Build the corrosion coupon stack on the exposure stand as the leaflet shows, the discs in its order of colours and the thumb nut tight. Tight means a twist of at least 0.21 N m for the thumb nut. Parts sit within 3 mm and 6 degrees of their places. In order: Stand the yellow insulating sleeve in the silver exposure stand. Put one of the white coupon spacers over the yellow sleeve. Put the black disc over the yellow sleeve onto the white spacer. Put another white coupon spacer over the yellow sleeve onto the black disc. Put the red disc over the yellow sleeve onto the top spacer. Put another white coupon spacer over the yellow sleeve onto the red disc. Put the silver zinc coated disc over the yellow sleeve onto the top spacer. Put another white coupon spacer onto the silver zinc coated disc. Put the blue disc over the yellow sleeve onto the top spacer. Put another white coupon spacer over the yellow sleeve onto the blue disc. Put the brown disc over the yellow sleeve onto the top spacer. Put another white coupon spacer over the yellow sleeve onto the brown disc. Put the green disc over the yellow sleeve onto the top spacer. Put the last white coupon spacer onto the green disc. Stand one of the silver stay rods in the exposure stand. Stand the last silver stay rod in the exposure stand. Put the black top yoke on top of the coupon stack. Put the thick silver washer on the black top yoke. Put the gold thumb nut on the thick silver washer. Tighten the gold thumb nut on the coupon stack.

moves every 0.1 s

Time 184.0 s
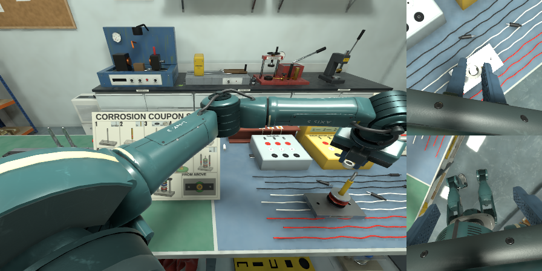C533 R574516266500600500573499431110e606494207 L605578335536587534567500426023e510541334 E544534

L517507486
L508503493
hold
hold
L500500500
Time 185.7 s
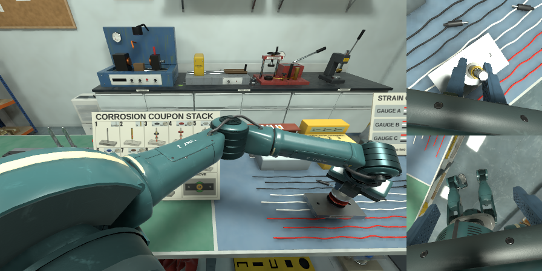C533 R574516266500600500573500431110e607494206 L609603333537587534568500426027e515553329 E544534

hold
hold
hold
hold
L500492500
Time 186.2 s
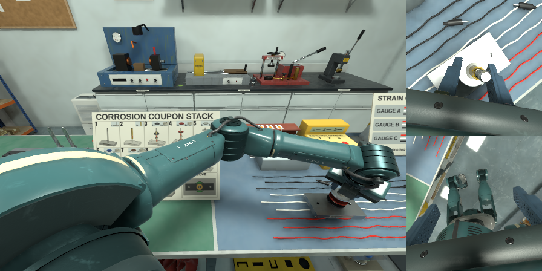C533 R574516266500600500573500431110e607494206 L609604333537587534568500426036e515553329 E544534

L500481500
L500467500
L499457501
L494455506
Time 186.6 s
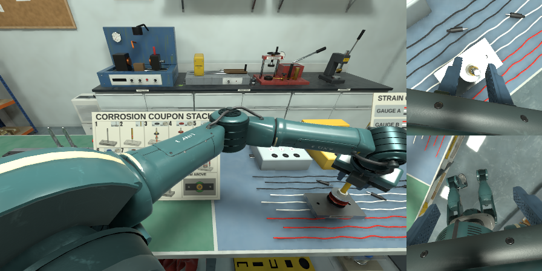C533 R574516266500600500573500431110e607494206 L608591333537586534567500426036e515547330 E544534

L486460512499499500500
L475470521499499501500
L467478528499499501500
L462484532499498501500
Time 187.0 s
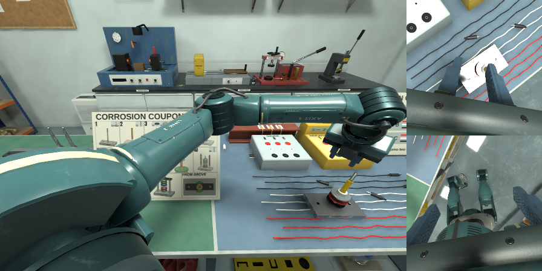C533 R574516266500600500573500431110e607494206 L598576341536587533568500427036e505540337 E544534

L460487534499498502500
L460488534499498502500
L460488534499498501500
L460488534499498501500
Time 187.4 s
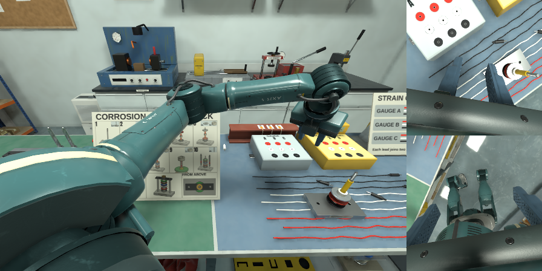C533 R574516266500600500573500431110e607494206 L580570356534588533571500429036e489539345 E544534

L460488533
L460488533499498501500
L459489533499497502500
L457490531499497502500
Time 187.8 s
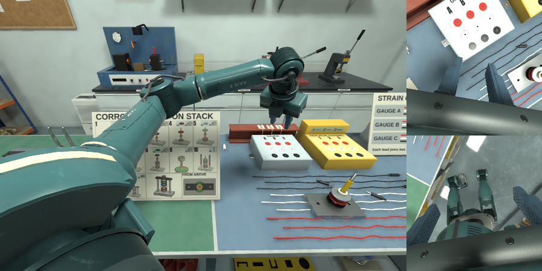C533 R574516266500600500573500431110e607494206 L562565371531589533573500431036e473538349 E544534

L456492530499496501500
L455493529499496500500e462495500
L454494528499495500528e465498499
L453495526500494501500e466500497
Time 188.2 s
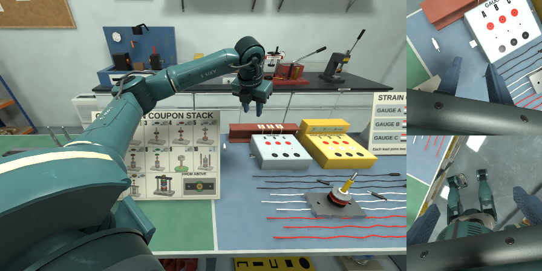C533 R574515266500600500573500431110e606494206 L542562384529590534577499436041e457537349 E544534

L452497525500494501500
L451497524500493500500
L450498522500493500500
L450501520500492500500
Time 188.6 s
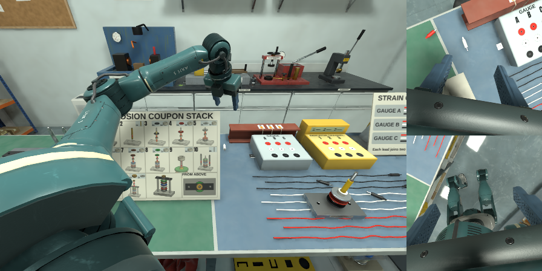C533 R574515266500600500573500431110e607494206 L520560394525590537583500444064e441537346 E544534

L449502519501491500500
L449503518501491500500
L448503517501491500500
L448504516501491500500
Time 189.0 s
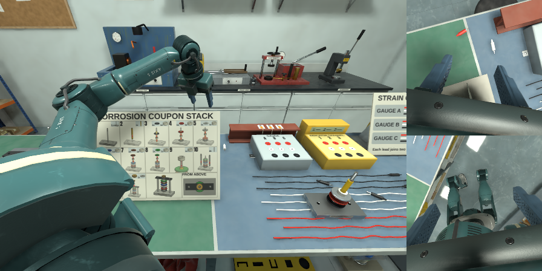C533 R574515266500600500573500431110e607494206 L497562402520589541590500456064e427539340 E544534

L448505515501490500500
L448505514501490500500
L447506513501490500500
L446507512500489500500
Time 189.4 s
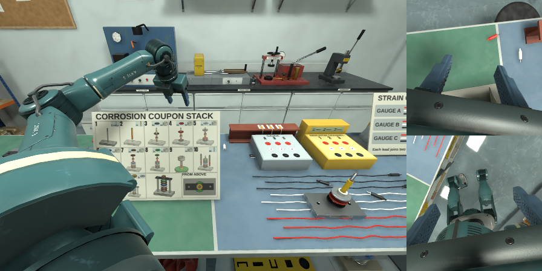C533 R574515266500600500573500431110e607494206 L473564408514588545595500470064e416540333 E544534

L447508510499489500500
L447509507498490501500
L447510504498489501500
L447511502498489501500
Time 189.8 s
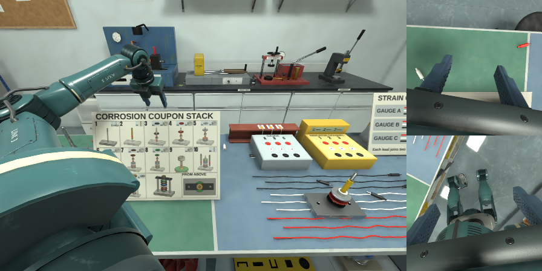C533 R574515266500600500573500431110e607494206 L449568411506589544599500487064e408540326 E544534

L450512500497489501500
L460511499497491500500
L470509498497493500500
L478507498498495500500
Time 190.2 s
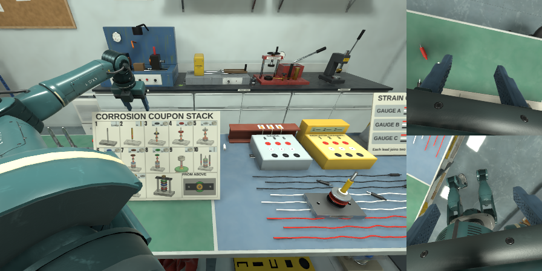C533 R574515266500600500573500431110e607494206 L431573411500591541600500500064e403539321 E544534

L480506498498496500500e496503496
L471508496498493500500e494502493
L461511494497491500500e491502490
L454514491497489500500
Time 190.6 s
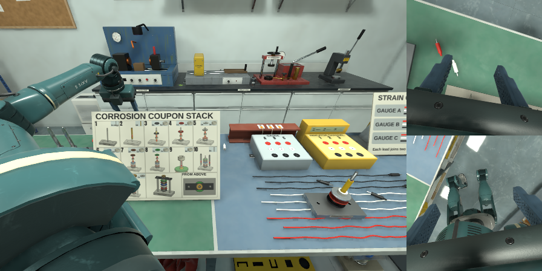C533 R574515266500600500573500431110e606494206 L418577409497593537599499510064e401540317 E544534

L451516488498487500500
L449516485499486501500
L450516484500486501500
L451516482501486500500
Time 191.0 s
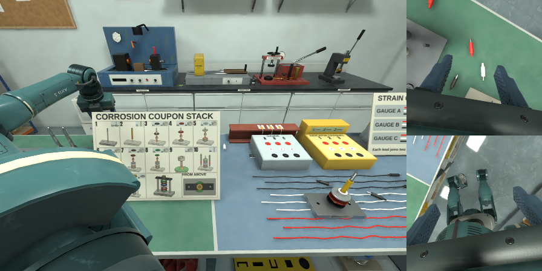C533 R574516266500600500573500431110e607494206 L396584403489593534595500531064e396539310 E544534

L451516480502486501500e488503478
L452515478503486502500
L453516477503486502500
L453516477503486502500
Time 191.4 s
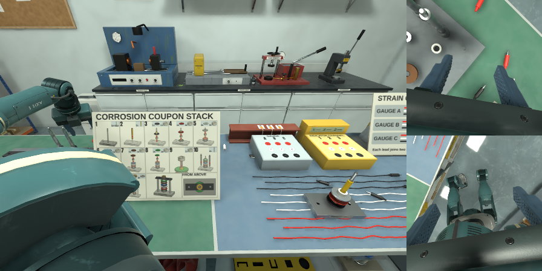C533 R574516266500600500573500431110e607494206 L374592393480592534586500551064e391540300 E544534

L454515477503486502500e493504481
L453515476503485502500e494506483
L453516476503485502500e495504486
Re500500501 L453516476503486503500e497504490
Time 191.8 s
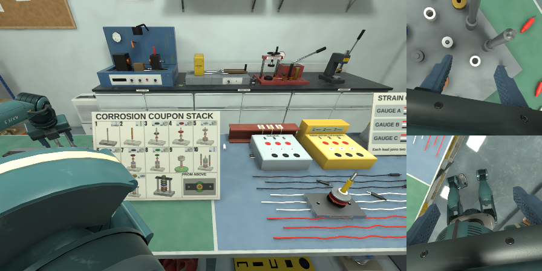C533 R574515266500600500573500431110e607494206 L354599383470590532573500569064e389541292 E544534

L453515476502486503500e498507494
L453515476502487503500
L453515476502489503500
L455513477501492502500
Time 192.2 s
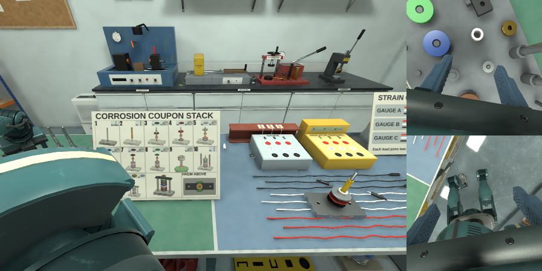C533 R574515266500600500573500431110e606494207 L332606372460587528558500582064e388544290 E544534

L460511479501495501500
L470508485501497501500
L480505490
L490502495
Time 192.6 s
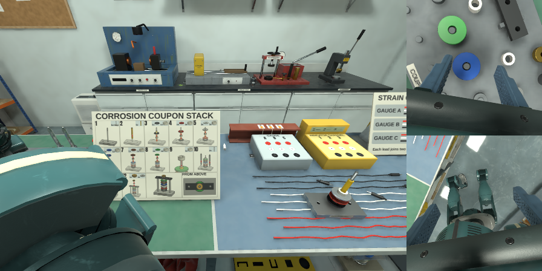C533 R574515266500600500573500431110e607494207 L319610364458587527553499584064e389548293 E544534

hold
hold
hold
L499505500
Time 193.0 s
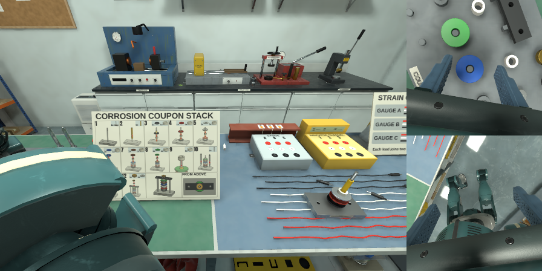C533 R574515266500600500573500431110e606494207 L318610364458587527553500584064e389548293 E544534

L499510499
L499515499
L499517499
L500516500
